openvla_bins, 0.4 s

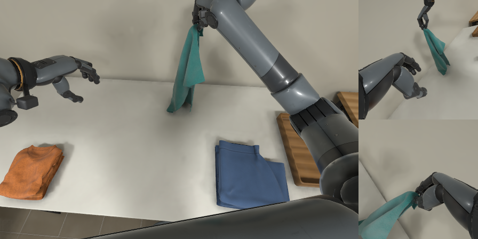R 72 -330 620, -11 30 95, -36 -90 24, 0, tips 19 44 121, 25 61 126, 6 56 124, -13 51 121. L -261 -87 490, 13 36 93, -45 85 -27, 50, tips 17 -13 123, 27 -80 125, 6 -80 125, -16 -80 121. Base. Head -9 56. Camera 1610, 0 -56 -83

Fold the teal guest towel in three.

128 128 128 128 128 128 0 128 128 128 128 128 128 128 128 128 128 128 128 128 128 128 128 128 128 133 128 128 128 128 128 128 128 128 128 128 128 128 128 128 128 128 128
